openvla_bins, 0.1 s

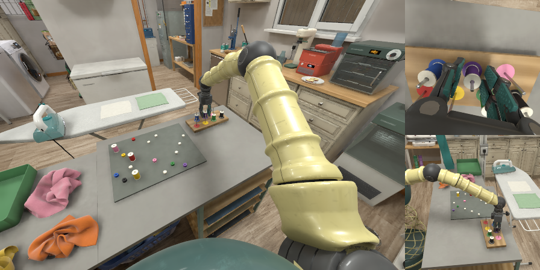R 20 -157 1058, 0 76 65, 95 -21 24, 41. Base. Camera 626, 0 -76 -65

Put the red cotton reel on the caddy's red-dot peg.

128 120 121 128 128 128 94 128 128 128
